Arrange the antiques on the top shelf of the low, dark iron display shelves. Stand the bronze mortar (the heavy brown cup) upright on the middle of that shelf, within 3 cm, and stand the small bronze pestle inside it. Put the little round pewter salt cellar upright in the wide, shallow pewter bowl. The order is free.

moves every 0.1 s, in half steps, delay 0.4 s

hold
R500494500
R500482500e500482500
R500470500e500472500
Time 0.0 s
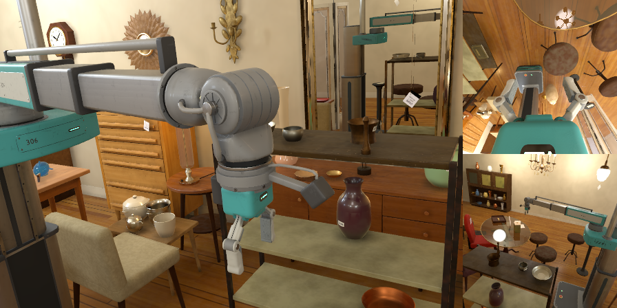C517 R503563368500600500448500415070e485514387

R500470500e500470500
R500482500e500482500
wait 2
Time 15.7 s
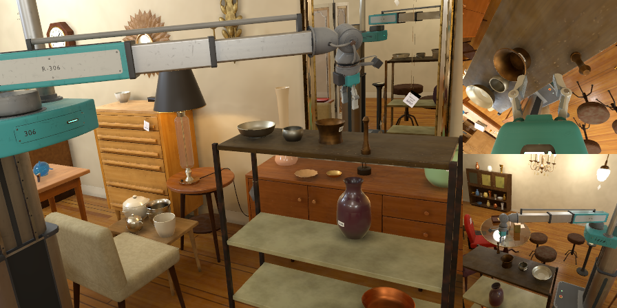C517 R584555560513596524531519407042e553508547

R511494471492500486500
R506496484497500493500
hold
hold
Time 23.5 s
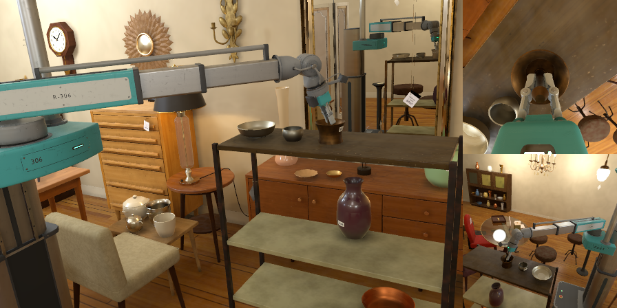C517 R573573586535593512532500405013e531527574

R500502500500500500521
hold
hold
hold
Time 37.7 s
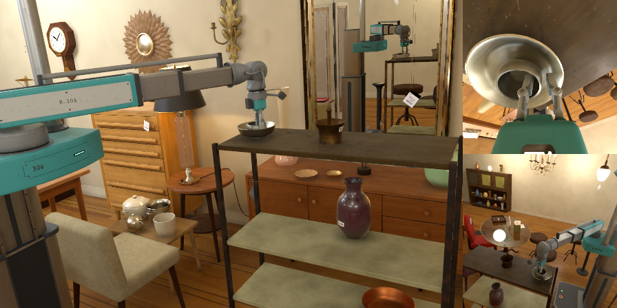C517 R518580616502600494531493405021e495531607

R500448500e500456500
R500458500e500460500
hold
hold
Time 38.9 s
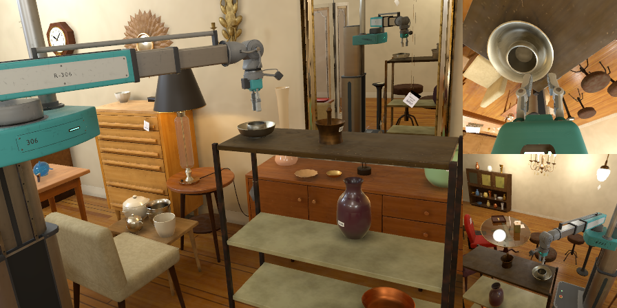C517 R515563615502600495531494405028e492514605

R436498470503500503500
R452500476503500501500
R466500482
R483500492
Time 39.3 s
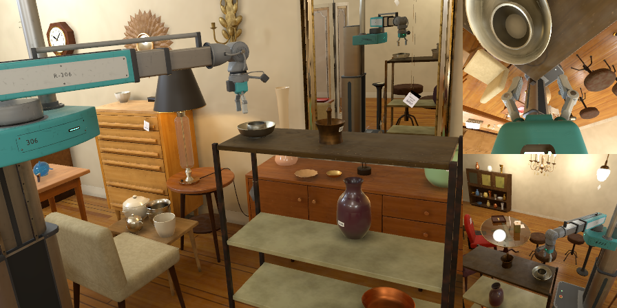C517 R499563606501600498531498405064e474514594

hold
hold
hold
R499500498
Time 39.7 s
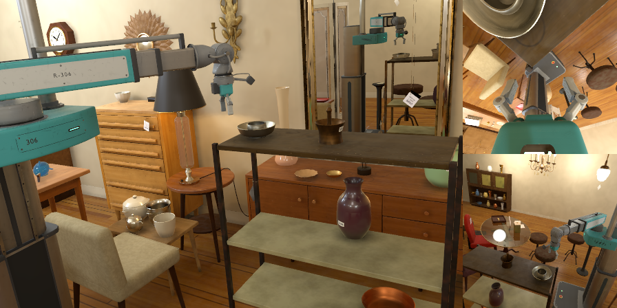C517 R490563602500600500531500405070e467514590

hold
hold
hold
hold
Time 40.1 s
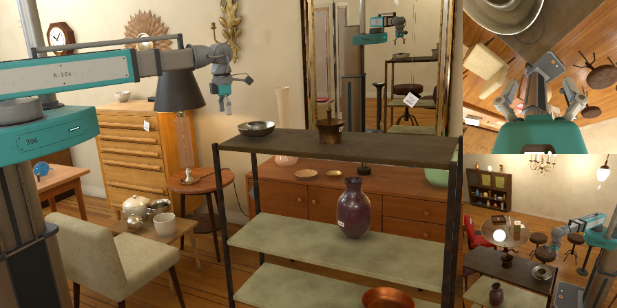C517 R489563601500600499531499405070e467514590

hold
hold
hold
hold
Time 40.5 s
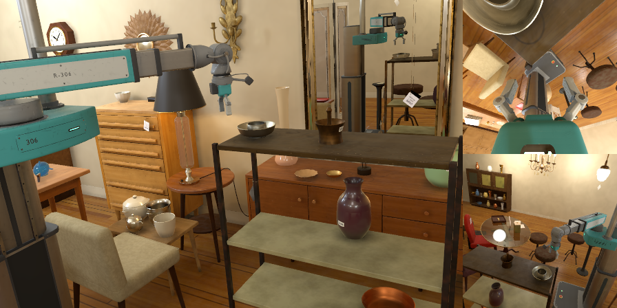C517 R489563601500600499531499405070e467514589

hold
hold
hold
hold
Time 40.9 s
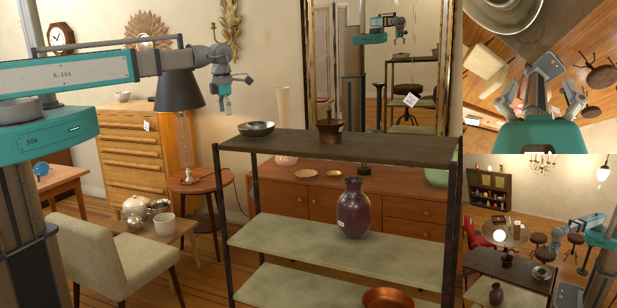C517 R489563601500600499531499405070e467514589

done
